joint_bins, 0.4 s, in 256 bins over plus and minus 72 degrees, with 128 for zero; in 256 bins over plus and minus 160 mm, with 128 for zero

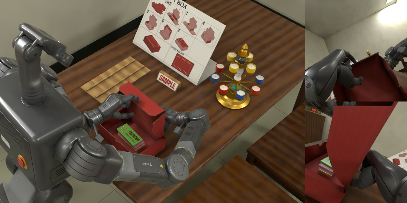R joints 54 19 -56 54 114 -79 -77, 470 -29 52, -31 38 -87, -7 91 41, 26, tips 15 18 124, 15 76 126, 6 43 74, -10 41 66, -22 39 59. L joints 44 27 -96 127 -60 -90 92, 392 -2 198, 85 -22 -47, -49 -2 -87, 30, tips 15 -17 124, 15 -81 122, 6 -44 73, -10 -41 63, -22 -40 57. Torso joints 287. Base. Camera -399 -896 1468, 49 49 -72, 74 -67 5

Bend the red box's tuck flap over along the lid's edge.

128 128 128 128 128 128 128 69 128 128 128 128 128 127 128 128 128 128 128 128 128 128 128 140 116 168 146 202 105 102 74 128 128 128 128 131 130 128 128 128 128 128 130 128 128 129 128 128 128 128
